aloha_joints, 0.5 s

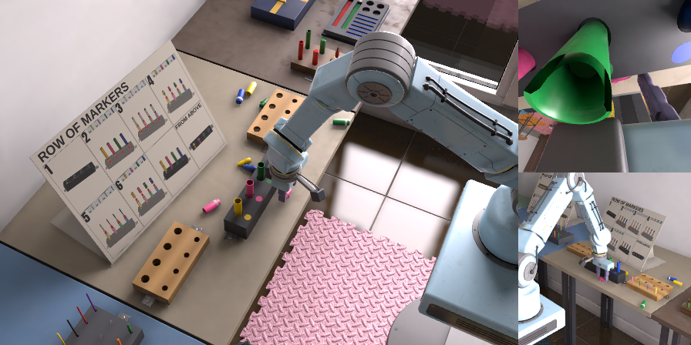R joints -18 50 -12 108 18 27 -18, 547 75 27, 1 0 -100, -2 -100 0, 43. Torso joints 520. Base. Camera 219 863 1207, 27 -55 -79, -89 -45 0
[-0.309, 0.879, -0.215, 1.891, 0.308, 0.468, -0.321, 0.60, 0.520, 0.000, 0.000, 0.000]

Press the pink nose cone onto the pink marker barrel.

[-0.291, 0.905, -0.199, 1.889, 0.321, 0.437, -0.325, 0.60, 0.520, 0.000, 0.000, 0.000]
